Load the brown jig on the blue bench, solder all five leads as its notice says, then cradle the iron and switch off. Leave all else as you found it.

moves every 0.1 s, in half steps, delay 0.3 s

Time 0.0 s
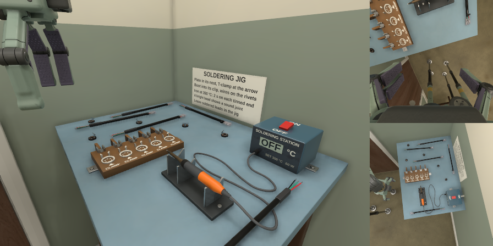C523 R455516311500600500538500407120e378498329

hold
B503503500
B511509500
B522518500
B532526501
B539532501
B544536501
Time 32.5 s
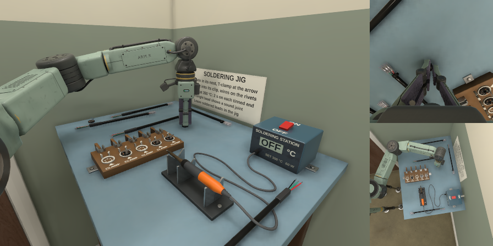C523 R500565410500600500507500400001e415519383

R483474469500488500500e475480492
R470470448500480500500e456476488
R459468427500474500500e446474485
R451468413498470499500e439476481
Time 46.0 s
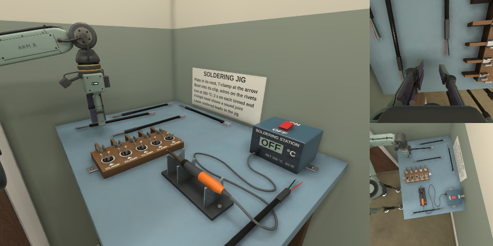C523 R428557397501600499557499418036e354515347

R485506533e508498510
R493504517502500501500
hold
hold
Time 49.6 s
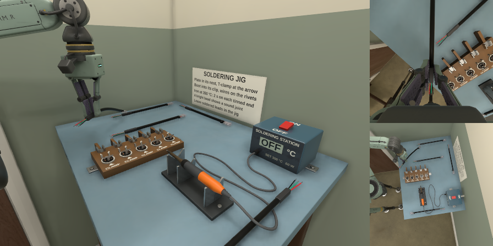C523 R434543377500600500600500499010e354501340

R511502474500462500500e501498498
R510506476500462500500e500502500
R509510477500462500500e499494495
R507520481500462500500e499496495
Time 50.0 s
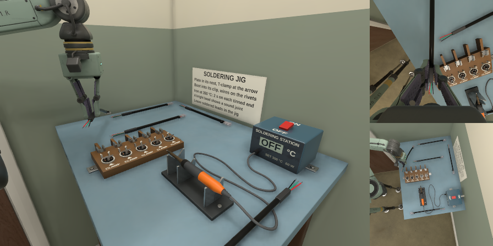C523 R436542371500600500596500528010e354501339

R505532484500464500500e496518507
R504548493498478499500e492534514
R503560499498492499500e492530509
R500550500500498500500e493522505
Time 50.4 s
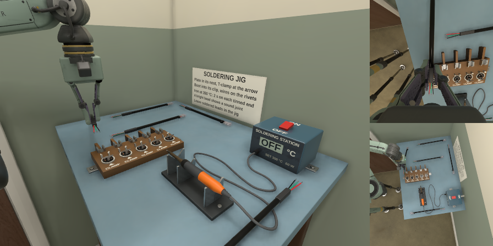C523 R438544366500600500584500554010e354500338

R500530500
R500514500
hold
hold
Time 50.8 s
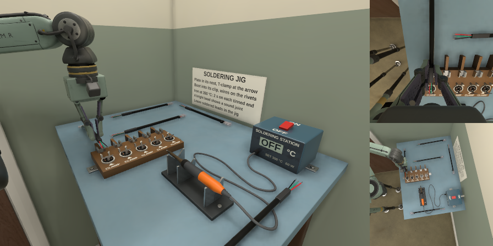C523 R439555366500600499578500562010e353506341

R497508501
R496518500500498500500
R497518501
R500510500500500500510
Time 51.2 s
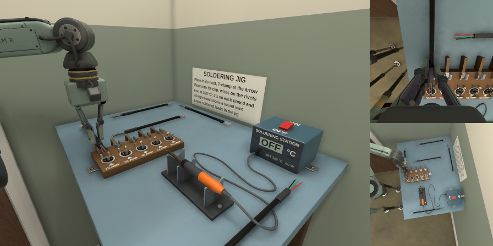C523 R439557365500600500578500562010e352507341

R500504500500500500507
hold
hold
R500498500
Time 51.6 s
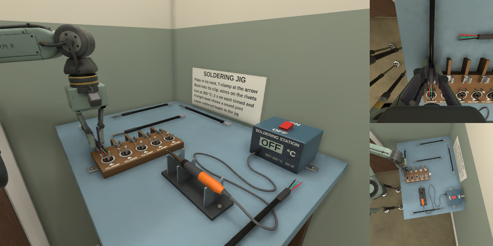C523 R438560365500600500578500563014e352509341

R501490498
R502480497
R504480493
R508486491500500500483
R512492484
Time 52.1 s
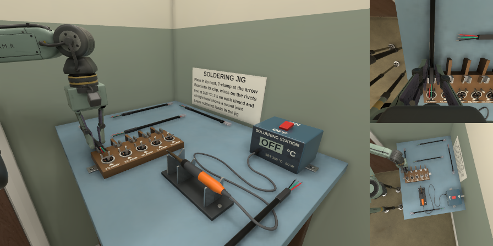C523 R438560365500600500578500563017e352509341

R517498480
R514508485
R508514491
R505516496
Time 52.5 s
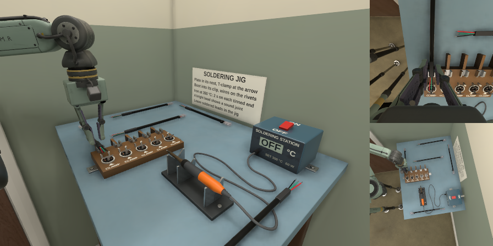C523 R440556363500600500578500563013e353506341

R503516499
R502518501
R500524500
R500524500
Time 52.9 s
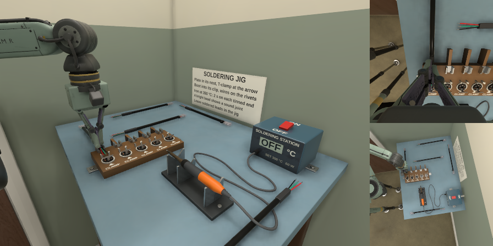C523 R442559361500600500578500563000e354506343

hold
hold
R502510501
R502496501499502502530e501492498
R501474503500512500500e504490498
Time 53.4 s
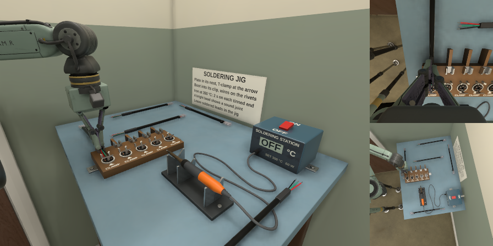C523 R442559361501600500578499563000e354507343

R501454505500524500500
R505448515500534500500
R508456526500538500500
R511474532500538500500
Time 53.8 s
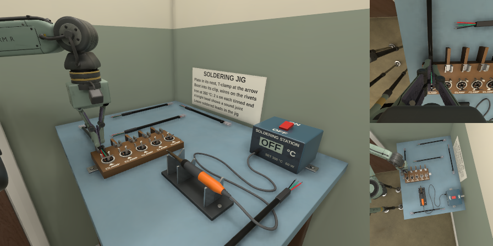C523 R442556361500600500581500558005e354506343

R511490537500538500500
R513504538500538500500
R513510538500540500500e517502519
R513512538502538501500e512484507
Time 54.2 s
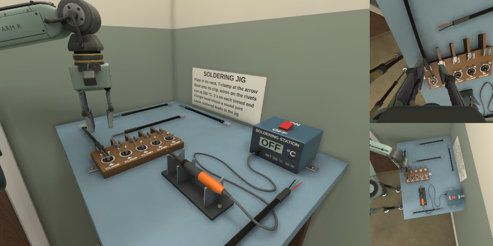C523 R444548366500600500593500537034e357507348

R513514538502538501500e513498514
R512516539502538501500e515518525
R511514537500538500500e514522524
R513514538501538498500e514498513
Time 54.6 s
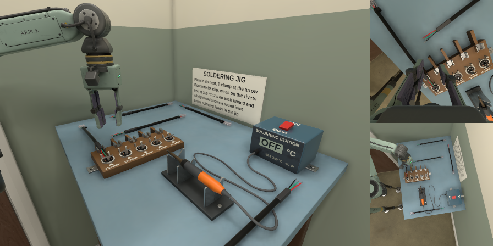C523 R447550375500600500600500505036e361508352

R513514538501538498500e514488508
R513514538502538501500e516502516
R513514538500538500500e517516522
R513514538500540500500
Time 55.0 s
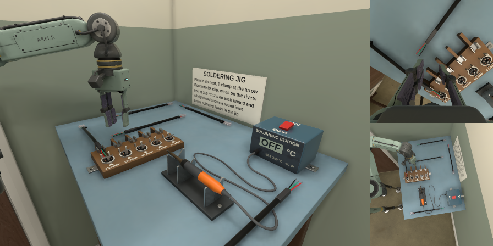C523 R449553382500600500598500480036e364510357

R513514538501540498500
R513516538503538499500e518510517
R511516537502538501500e516488509
R510512534500536500500e516490509
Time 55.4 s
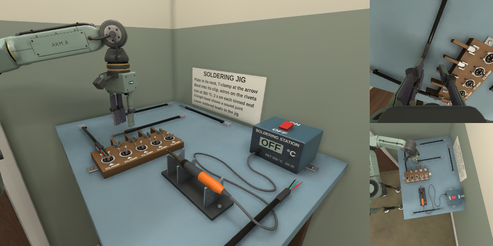C523 R452556391500600499587500450036e368512361

R510510531500532500500e515500511
R507508523501522498500e510510511
R505504512503512499500
R501502505502506501500
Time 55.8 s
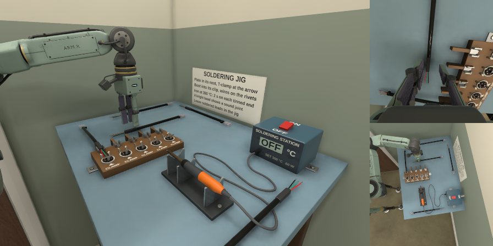C523 R454559399500600499570499428036e372513364

hold
hold
hold
R500514500500496500500
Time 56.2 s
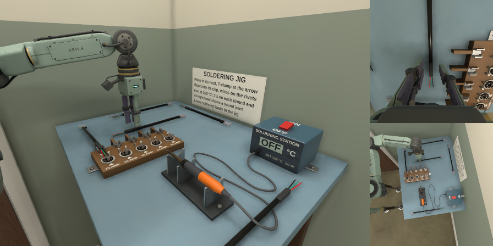C523 R455560402500600500563500422036e373514366

R499528502500494500500
R499530502
R500520500500498500464
R500512500
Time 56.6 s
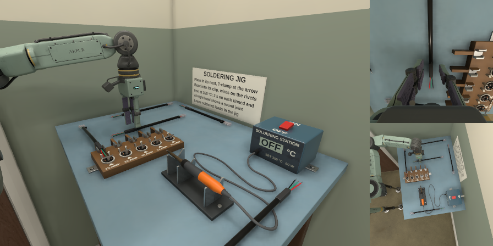C523 R455562402500600500564500423036e373514366

hold
R500502500
hold
hold
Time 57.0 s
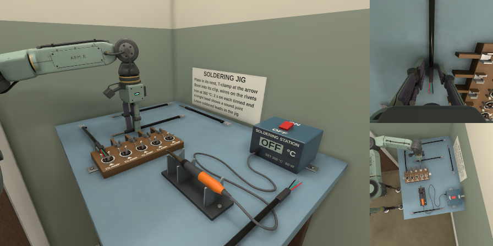C523 R455566402500600500565500424027e373517366

hold
hold
hold
R500488500
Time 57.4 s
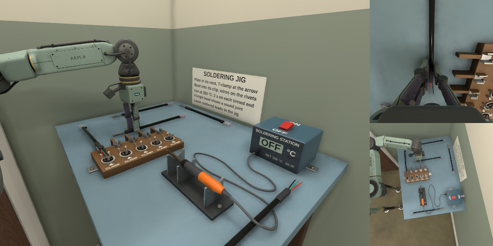C523 R455566402500600500565500424010e373517367

R498472499
R497450489500494500500e497470489
R492434474500484500500e492458482
R484436444500474500500e477458468
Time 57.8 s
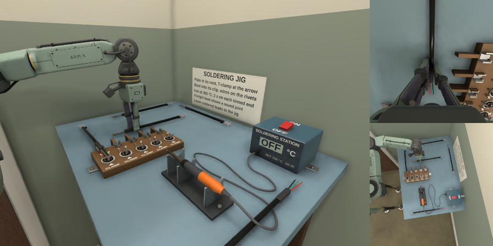C523 R455565402500600500565500424010e373517366

R477452420500466500500e465462457
R481470429498462499500e469468459
R488482453498462499500
R492492474497462501500
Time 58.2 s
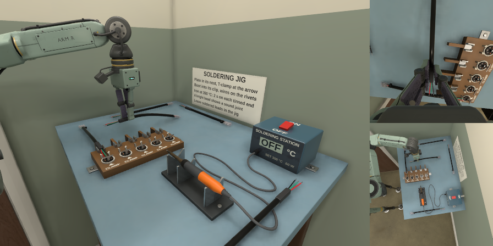C523 R453552393500600501575501434010e371509362

R495496481497460501500
R496494486500462500500
R496494486501462498500
R496494486500462500500
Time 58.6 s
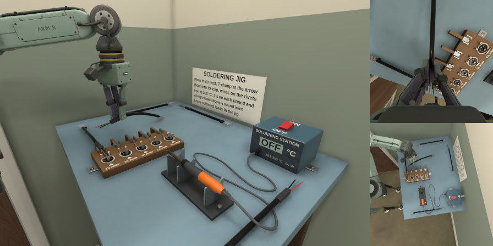C523 R450549384500600500589500455010e366503355

R496494486500462500500e495502497
R496496486500462500500e494506499
R496496486498462499500e493498492
R495496485500462500500e495506497
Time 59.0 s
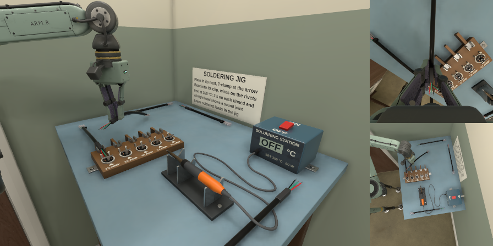C523 R449547381500600500599500486010e365499352

R496496486500462500500e495510501
R496496486500460500500e495496493
R496496486500462500500e495486485
R497498485500462500500e495506497
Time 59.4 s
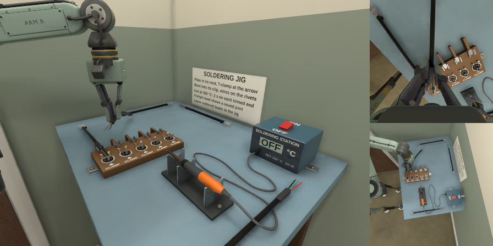C523 R449546378500600500599500511010e363501351

R495502485500462500500e495512501
R495506488500462500500
R497514489500464500500
R498536492500474500500
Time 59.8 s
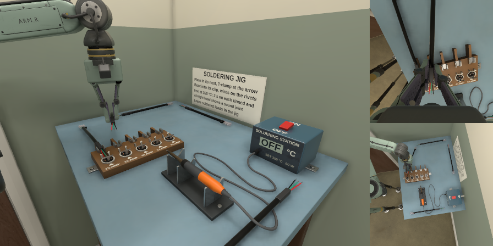C523 R448546374500600500590500543010e362500350

R499554497500486500500
R500550500
R500534500500498500500
R500516500
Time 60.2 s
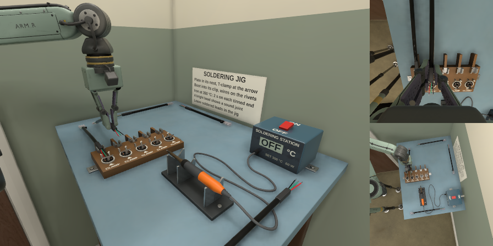C523 R447551372500600500578500562010e361500348

hold
R500500500
hold
R500502500
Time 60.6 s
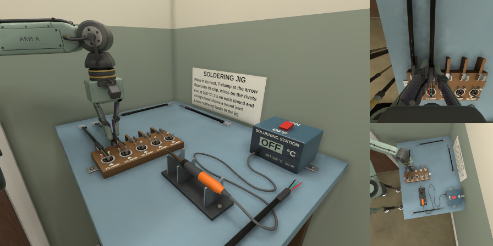C523 R447558373500600500577500563010e360503349

R500508500500502500500
R501514498
R501514498
R500508500500500500510
R498504499500500500507
hold
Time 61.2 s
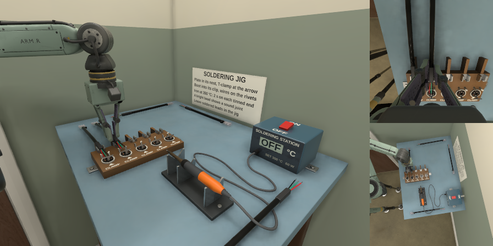C523 R447559373500600500578500563010e360504349

R500500500
hold
R500490500
R501480498e501486494
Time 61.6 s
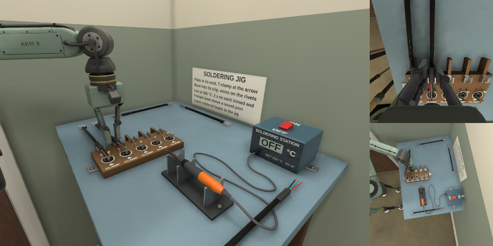C523 R447561372500600500578500563017e360505350

R505480496
R508484491500500500483
R512492484
R517498480
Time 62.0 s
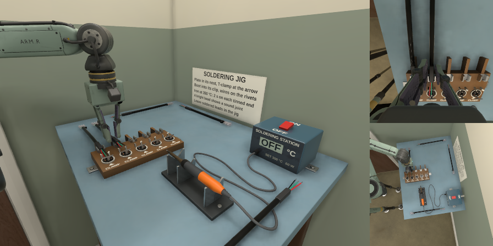C523 R447558372500600500578500563017e360503349

R515506483
R509514489
R503516495
R502516501
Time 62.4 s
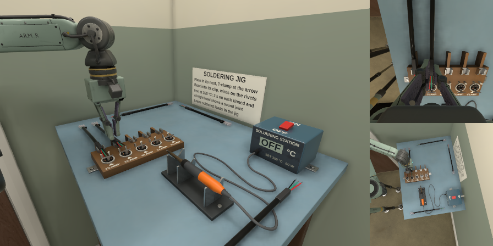C523 R450556369500600500578500563004e362501350

R502520501
R502524501
R502524501
hold
